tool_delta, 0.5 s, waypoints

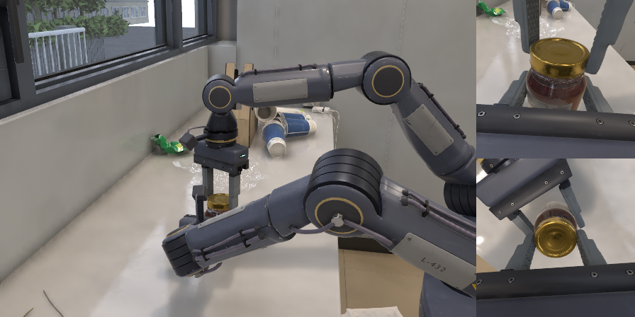R -32 397 895, 0 100 0, -78 0 62, 57. L -30 452 904, 24 21 95, 97 0 -24, 69. Camera 1331, 0 32 95, 100 -1 0

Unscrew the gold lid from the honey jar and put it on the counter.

R500499500500500390490 L501500499498500500490
